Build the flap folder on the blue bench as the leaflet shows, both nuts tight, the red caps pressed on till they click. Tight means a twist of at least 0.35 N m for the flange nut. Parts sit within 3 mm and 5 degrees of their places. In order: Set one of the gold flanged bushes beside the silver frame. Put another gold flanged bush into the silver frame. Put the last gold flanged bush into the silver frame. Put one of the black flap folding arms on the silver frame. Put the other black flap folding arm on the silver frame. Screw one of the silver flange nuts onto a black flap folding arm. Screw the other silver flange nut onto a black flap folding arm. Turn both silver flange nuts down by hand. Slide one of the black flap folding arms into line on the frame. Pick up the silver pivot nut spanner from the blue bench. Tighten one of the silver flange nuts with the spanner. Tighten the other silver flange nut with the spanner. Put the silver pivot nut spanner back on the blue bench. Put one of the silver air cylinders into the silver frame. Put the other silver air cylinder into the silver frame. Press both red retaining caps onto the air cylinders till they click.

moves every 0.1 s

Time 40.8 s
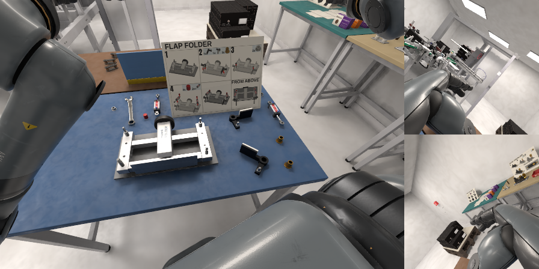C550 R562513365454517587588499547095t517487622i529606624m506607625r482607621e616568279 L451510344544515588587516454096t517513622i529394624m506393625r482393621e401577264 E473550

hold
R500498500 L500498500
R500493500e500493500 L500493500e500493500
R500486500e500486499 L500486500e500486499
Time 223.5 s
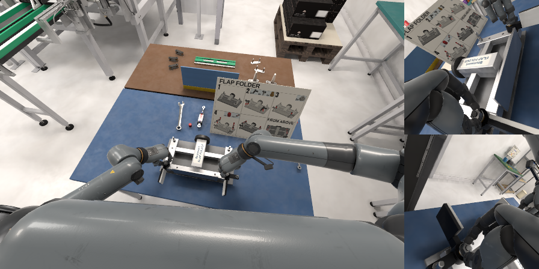C560 R526671302495600499407494463000t513535622i525560624m506544569r487541561e613577271 L458672315503600504420505440003t515468623i525441625m506456570r487459562e388593234 E504560

R503500501501542501500 L500501502499539500500e479469563
R502500500500540501500t507522492m500500497r500501498e510520447 L500500501499538500500t504484495i499515494r500500499
R501499499500539501500 L501500501499538499500
R501499499501539500500 L501500501499538499500t503483495i498518493m500500498r500500498
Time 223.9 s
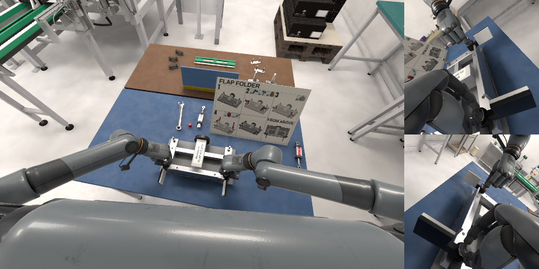C560 R526671302494600501405493530001t513535622i525560624m506544565r487541558e617584250 L458672315504600501400504501002t516467623i525440625m506456568r487459561e382584256 E504560

R500499499501541500500t508522491m500501498r500501499 L501500501499540499500t504482494i499519492
R500499499501544500500e454546412 L502500501500541500500
R501500499501545500500 L502500501500542500500t504481493i498521491r500499499
R501500498501545499500 L502500500500543500500t504479493i498522491m500499499
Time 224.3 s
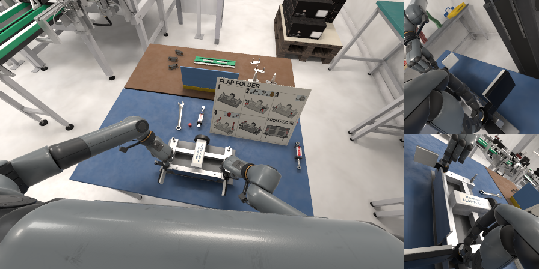C560 R526671302495600505440493580001t513534622i525559624m506545563r486542557e600602216 L458672315504600498418505557002t515466623i525440625m506456566r487458559e389587271 E504560

R501500498501546499500 L502500500499543500500
R501500498500536499500t509523491i498477489 L502500501499534500500t506478491i498523489m500500499r500500499
R501499498500518499500 L502500501500517501500t506477491i498524489m500500499
Lt507476491i498525488m500500498
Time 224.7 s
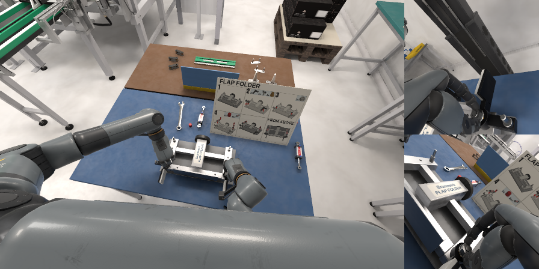C560 R528671302498600506485494599001t514534622i525559624m506545563r486542557e573608197 L459672315503600496453505588001t514466623i525440625m506455565r487458558e397589281 E504560

hold
L501500501
Rt504512496i499487495 Lt503487496i499513495
Rt499500500i500499500 Lt499500500i500500501m500500501
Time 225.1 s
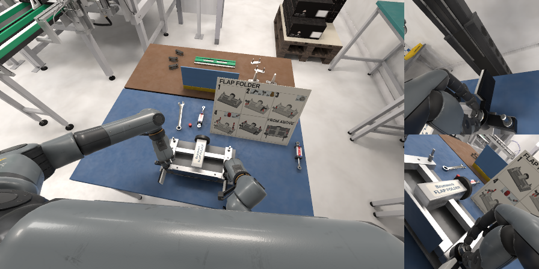C560 R527671302498600507485493599001t515534623i525560625m506545563r486542557e572608197 L459672315502600496453505588002t514466623i525440625m506455564r487458558e397589281 E504560

Rt499499500i500501500 Lt500501500i500499500
Rt500499500i500501500 Lt500502500i500499500
Rt500498500i500501500 Lt500502500i500499499
Rt500497500i500501499 Lt500503500i500498499
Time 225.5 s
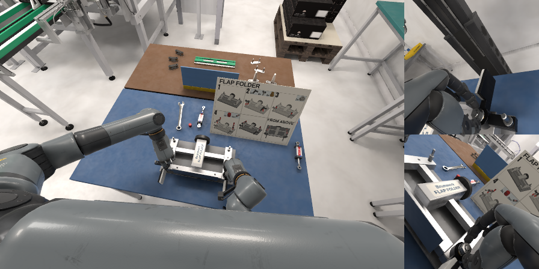C560 R527670302498600507485493599005t514532623i525563625m506545563r486542557e572608197 L459672315502600496453505588005t514468623i525437626m506455564r487458558e397589281 E504560

Ri500502499 Lt501504500i500497499m500501504r500501503
Lt502503500m500501507r500501505
Rt501499500i500501500m500500501 Lt502502500m500501507r500502506
Rt502499500m500499505r500499504 Lm500500505r500501505
